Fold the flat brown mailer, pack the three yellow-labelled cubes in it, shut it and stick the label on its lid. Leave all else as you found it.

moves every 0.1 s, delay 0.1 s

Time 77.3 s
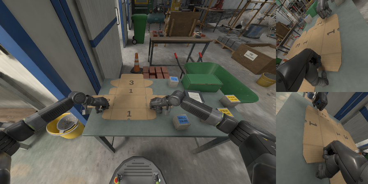C547 R528650340500600500413500550007t516517607i519535572m506543575r490540566l479539560e608596278 L439650340500600500413500450008t516483607i519465572m506456574r490460566l479461559e378589265 E500545

R500504499 L500504499
R500504499 L500504499
R501504500 L501504499
R501505500 L501504499
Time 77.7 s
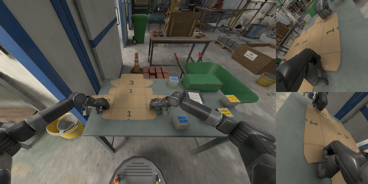C547 R528652340500600500413500550007t516517607i519535572m506543575r490540566l479539560e608597277 L439652340500600500413500450007t516483606i519465572m506456574r490460566l479461559e379590265 E500545

R500499499 L500499499
R501499499
L500499500
hold
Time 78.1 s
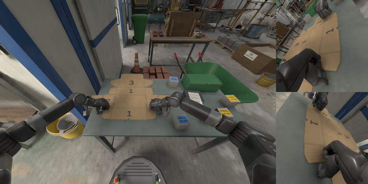C547 R528652340500600500413500550007t516517606i519535572m506543575r490540566l479539560e608597277 L439652340500600500413500450007t516483606i519465572m506456574r490460566l479461559e379590265 E500545

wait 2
R500499500 L501499500
R499500500
R498500501 L502500501
R496500500 L505500501
R494501500499500499500 L507500500
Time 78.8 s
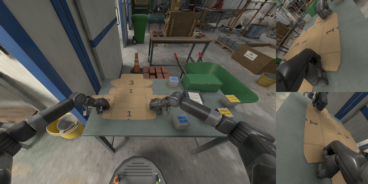C547 R528652341500600500413500550007t516517606i519535572m506543575r490540566l479539560e607597278 L439652341500600500413500450007t516483606i519465572m506456574r490460566l479461559e379591265 E500545

R493501500 L508500499501500500500
R493500500500500500500 L508500499
R494500499
R495499498t501501500 L506499499
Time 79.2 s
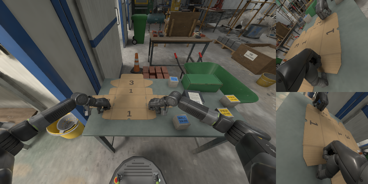C547 R526652341501600500413501550009t515515607i519535572m506543575r490540566l479539560e606598280 L441652341500600501413500450009t515485607i519465572m506456574r490460566l479461559e380591266 E500545

R496496498 L506495498
R497492496 L506491496
R498491491 L507491491
R499493485 L508493485
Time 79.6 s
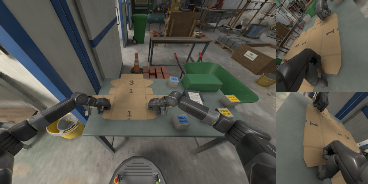C547 R526651340501600500413501550009t513514608i519535572m506543575r490540566l479539560e607597278 L442650340500600501413500451010t514485608i519465572m506456574r490460566l479461559e379590265 E500545

R501495481 L509496481
R501496480 L509496481
R501496481 L509497482
R500496482 L509497482
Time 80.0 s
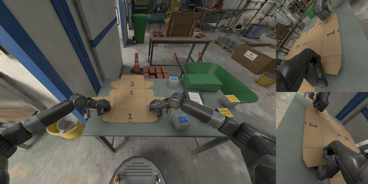C547 R528649334501600500413501550010t513514608i519535572m506543575r490540566l479539560e610597275 L443649334500600501413500450010t514485608i519465572m506456574r490460566l479461559e376589261 E500545

R498492487 L510493486
R494487492500501501500 L511488491500499500500
R487481496500502501500 L515481496500498500500
R480478498499503501500 L520478499499496499500t503498499
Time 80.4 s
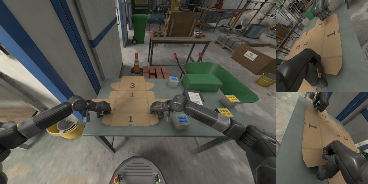C547 R527645330501600500414501551010t512514608i519535572m506543575r490540566l479539560e612596274 L446645330499600501414500450010t513486608i519465572m506456574r490460566l479461559e375587260 E500545

R473479499500504501500 L527479500499495499500
R470484499500505501500 L531484499500495498500
R467491500501506503500 L533491499502495496500
R467499500503506506500 L532499499503494494500
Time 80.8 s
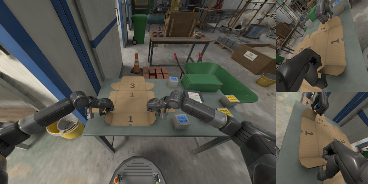C547 R519637331501600501416500555009t512515607i519535572m506543575r490540566l479539560e606597281 L454637331500600501416501445009t513484607i519465572m506456574r490460566l479461559e378589266 E500545

R469507500505506508500 L530506500505494492500
R472512499507506509500 L529512499506494491500
R476517499507506509500 L525517499506494491500
R478519499507505509500 L524520499506495491500
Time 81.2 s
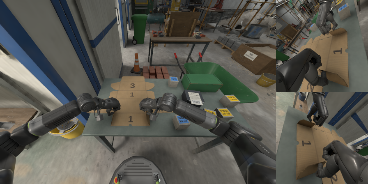C547 R507639330491599507421489561007t516517607i519535572m506543575r490540566l479539560e600605278 L466639330509599508421512439007t516483607i519465572m506456574r490460566l479461559e382596264 E500545

R482522499505503506500 L519522499505497494500
R487523499 L514522498
R493515499501501501500 L507515499
R498506500
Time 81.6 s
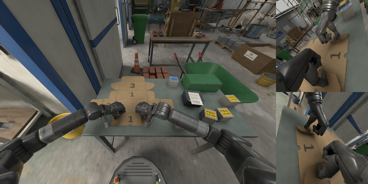C547 R500648330485598513425480563007t516517607i519535572m506543575r490540566l479539560e596611274 L473647330516598513425520437008t516483607i519465572m506456574r490460566l479461559e385602262 E500545

R501500500 L500500500
R502500500
L499499500
R504497500 L497496500
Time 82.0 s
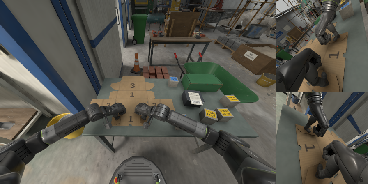C547 R500648330485598513425480563007t516517607i519535572m506543575r490540566l479539560e596611274 L473648330516598513425521437008t516483607i519465572m506456574r490460566l479461559e385602262 E500545

R511480500 L490480500
R520462501e521478506 L481463501
R530455505500499500500 L471455505500501501500
R536461511498497498500 L465460511499502502500
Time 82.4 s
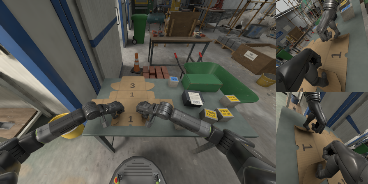C547 R505639331485598513425480563007t516517607i519535572m506543575r490540566l479539560e603604275 L468639331516598514425521437008t516483607i519465572m506456574r490460566l479461559e379594261 E500545

R537472521497496497500 L464472521497503503500
R534483531496496496500 L467483531496504504500
R529496541496496495500 L472496541496505505500
R524505547495495494500 L477504548496505506500
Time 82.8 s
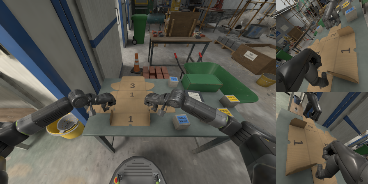C547 R519630340489599509421486560007t516517607i519535572m506543575r490540566l479539560e609593280 L454630340511599509421515440008t516483607i519465572m506456574r490460566l479461559e377587266 E500545

R521509550495495494500 L480509551495505506500
R520510551496495494500 L481510552495505507500
R518513550497495494500 L483513550497504506500
R515517549497496495500 L486516549498504505500
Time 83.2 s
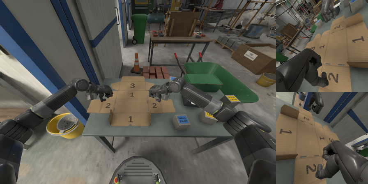C547 R528633359496600502417496555007t516517607i519535572m506543575r490540566l479539560e600590289 L445633359504600502416504445008t516483607i519465572m506456574r490460566l479461559e388588280 E500545

R511522547498497497500 L490521547499503504500
R507526544500497498500 L495526544500503502500
R503531533 L498531533500502501500
R501530520501499499500 L500531520501501501500
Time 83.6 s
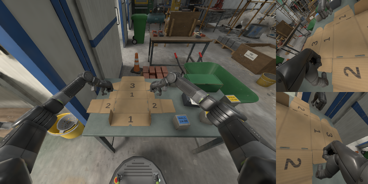C547 R531643377500600499414501551007t516517607i519535572m506543575r490540566l479539560e585590298 L442642377501600500414501449008t516483607i519465572m506456574r490460566l479461559e405589293 E500545

R501521508 L500521508
R501508501501500500500 L500508501501500501500
L499500499
hold
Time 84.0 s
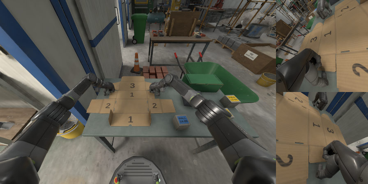C547 R531650380500600499414500550007t516517607i519535572m506543575r490540566l479539560e580591299 L442650381500600500413500450008t516483607i519465572m506456574r490460566l479461559e410590296 E500545

hold
R500502501 L501502500
R499504501 L501504500
R499505501 L501506500
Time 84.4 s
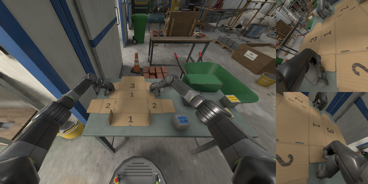C547 R531651381500600499414500550007t516517607i519535572m506543575r490540566l479539560e579591299 L442651381500600500413500450008t516483607i519465572m506456574r490460566l479461559e411590296 E500545

R499505501 L501506500500499500500
R497503500501499500500 L503504500
R494501500 L506501499
R493500499 L508500499
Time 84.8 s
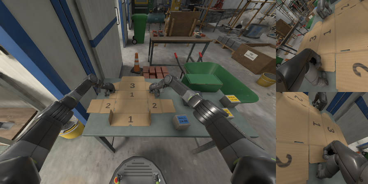C547 R530652382500600500413500550007t516517607i519535572m506543575r490540566l479539560e577592300 L443652382500600500414500449008t516483607i519465572m506456574r490460566l479461559e412590297 E500545

R493500499 L508500499
R494500499 L507500499
R495499499 L506499499
R496496498 L506495499e497497501
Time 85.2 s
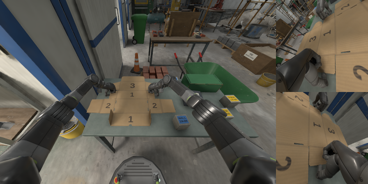C547 R529652382501600500413501550009t515515607i519535572m506543575r490540566l479539560e577591301 L444652382499600500414500449010t515485607i519465572m506456574r490460566l479461559e413590297 E500545

R497492497 L507491497
R501490493 L510490493
R504491489 L513491489
R505493487 L515493487
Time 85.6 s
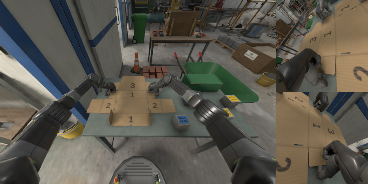C547 R530650380501600500413501550009t514514608i519535572m506543575r490540566l479539560e581592298 L446650380500600500414500450010t514486608i519465572m506456574r490460566l479461559e409590294 E500545

R504493488e514498495 L514492489
R498488492 L514488493
R490483496499502501500 L515483497500499500500
R482479498500503501500 L519479498500498500500
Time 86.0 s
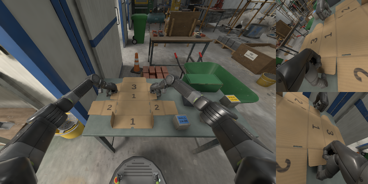C547 R532647377501600500413500550010t513514608i519535572m506543575r490540566l479539560e586590297 L449647377499600500414500449011t513486608i519465572m506456574r490460566l479461559e406590293 E500545

R477479499500504500500 L524478499500496499500
R472482499500504500500 L528482499500495499500
R469488499500505501500 L531489500500495499500
R469495499502505504500 L532496500502495496500
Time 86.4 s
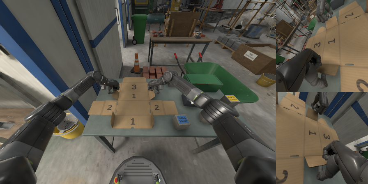C547 R525638378501600500416501554009t513515607i519535572m506543575r490540566l479539560e583588301 L456638378499600501416500445009t513485607i519465572m506456574r490460566l479461559e407587296 E500545

R469501499504506507500 L530502499504495493500
R473508499505506509500 L528508498506494491500
R474513499506506509500 L526512498506494491500
R478518498507505508500 L523517498506495492500
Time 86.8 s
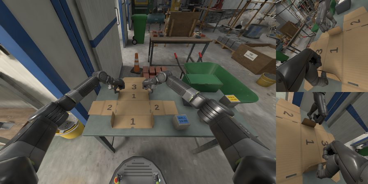C547 R513637378492600505420491560006t516518607i519535572m506543575r490540566l479539560e581592299 L468638378508600506421510440007t516482606i519465572m506456574r490460566l479461559e408592294 E500545

R478518498507504507500 L522517499506496493500
R484520498504503505500 L517520498505497495500
R488521498502501503500 L513521499e509510498
R494515499 L506515499
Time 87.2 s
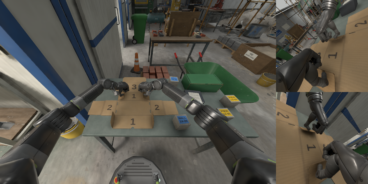C547 R505646378485598512425480563007t516517607i519535572m506543575r490540566l479539560e578598296 L476646378515598513425520437008t516484607i519465572m506456574r490460566l479461559e411598291 E500545

hold
R501500499 L499500499
R502500499
L498499499
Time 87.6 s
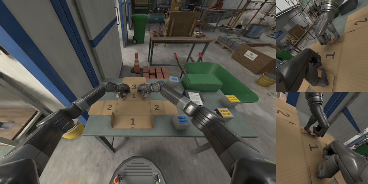C547 R504648378484598513425480562007t516517607i519535572m506543575r490540566l479539560e577599296 L477648378516598513425521437008t516483607i519465572m506456574r490460566l479461559e411598291 E500545

R504496499 L497496499
R512479499e514490501 L489479499
R522460498e526483501 L479460498
R532452492500499499500e534480498 L468452492500501501500
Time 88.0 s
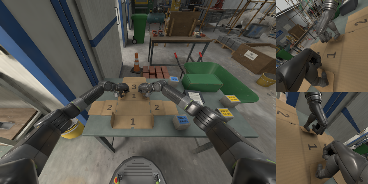C547 R508641378485598513425480563007t516517607i519535572m506543575r490540566l479539560e582596296 L473641377515598514425521437008t516483607i519465572m506456574r490460566l479461559e407595290 E500545

R537460484498498498500e537483492 L463460484498503502500
R542472477497496497500 L459472477497503503500
R544482472497495497500 L456482472497503503500
R546492467497494496500 L454493467497503504500
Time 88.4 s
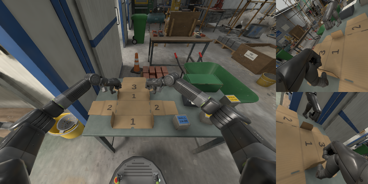C547 R524629370488599510421484560007t516517607i519535572m506543575r490540566l479539560e598590291 L457629370512599511423516439008t516483607i519465572m506456574r490460566l479461559e393589284 E500545

R546499463496494495500 L454499464496504505500
R546502462496494495500 L455502463496504505500
R546503463496494495500 L455502463496503505500
R546503462496494495500 L454503463496503505500
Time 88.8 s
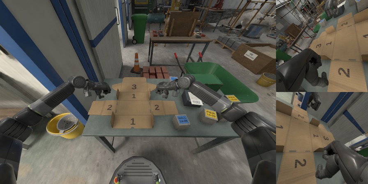C547 R543629356494600505416492554007t516517607i519535572m506543575r490540566l479539560e612587280 L438630356506600506419508442008t516483607i519465572m506456574r490460566l479461559e380585272 E500545

R545504463496494495500 L455503465496503505500
R545508468497494496500 L455508468496503504500
R543515474497495497500e521488473 L457514474497502503500e483486474
R539526484498497498500 L461526484498501502500
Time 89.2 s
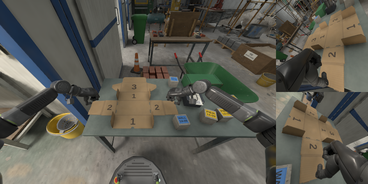C547 R562634343499600501412499547007t516517607i519535572m506543575r490540566l479539560e623583268 L419634342501600501417501445008t516483607i519465572m506456574r490460566l479461559e372580260 E500545

R534534492 L467535493
R521540498 L479540499
R511536500 L490537500
R503524500 L497523500
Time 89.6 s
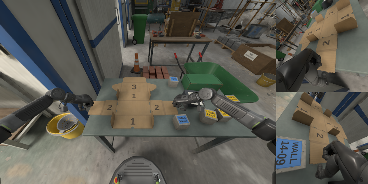C547 R570649341500600500412500547007t516517607i519535572m506543575r490540566l479539560e624585264 L411649341500600500417500445008t516483607i519465572m506456574r490460566l479461559e372583257 E500545

L499509499
hold
L501499499
hold
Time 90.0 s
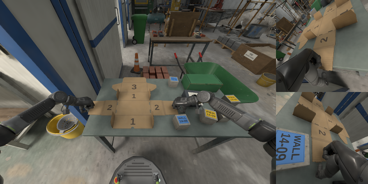C547 R570650342500600500412500547007t516517607i519535572m506543575r490540566l479539560e623586264 L411650341500600500417500445008t516483607i519465572m506456574r490460566l479461559e372584258 E500545

R500501500 L501500500
R500503500 L501503501
R499506500 L501505501
R499506500 L501506501
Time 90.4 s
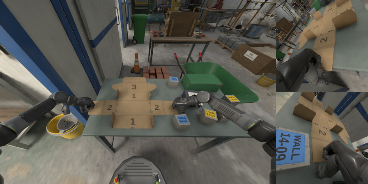C547 R570651342500600500412500547007t516517607i519535572m506543575r490540566l479539560e623587264 L411651342500600500417500445008t516483607i519465572m506456574r490460566l479461559e373585258 E500545

R498505500 L502504500
R496502500 L504502500
R494500500 L506500499
R492500500 L508499499500501500500
